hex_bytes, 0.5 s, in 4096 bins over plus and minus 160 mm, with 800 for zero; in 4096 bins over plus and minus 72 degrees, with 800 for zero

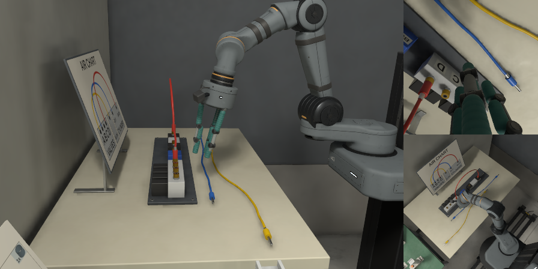R 15 339 998, -22 98 -4, 97 22 7, 30. Camera 442, 1 28 96, 100 -3 0

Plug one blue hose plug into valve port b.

7038C38BE6A659DA17C3F
